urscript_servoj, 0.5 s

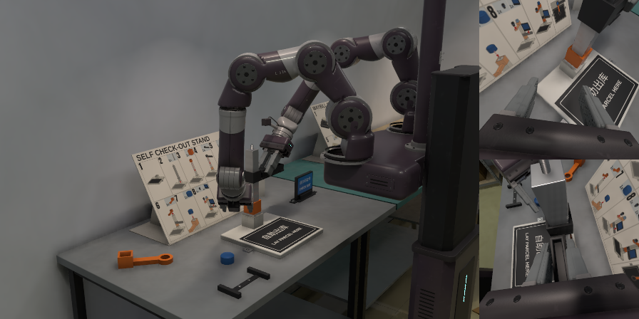R joints -13 16 72 59 -110 -47 -134, 426 57 190, -2 70 -71, 100 2 0, 25. L joints 36 33 54 90 87 48 3, 398 225 123, 43 -61 -66, -82 -58 0, 67. Torso joints 811. Base. Camera -547 1308 676, 63 -73 -27, -76 -65 -1
servoj([-0.2346, 0.2761, 1.2593, 1.0351, -1.9284, -0.8277, -2.3396]) # right
rq_move(186) # right
servoj([0.6201, 0.5754, 0.9471, 1.5704, 1.5257, 0.8464, 0.0586]) # left
rq_move(73) # left
set_torso([0.811])
set_base([0.000, 0.000, 0.0000])

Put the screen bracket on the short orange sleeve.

servoj([-0.2335, 0.4651, 1.2948, 0.9007, -1.8431, -0.7953, -2.4608]) # right
rq_move(255) # right
servoj([0.6208, 0.5755, 0.9472, 1.5705, 1.5246, 0.8471, 0.0584]) # left
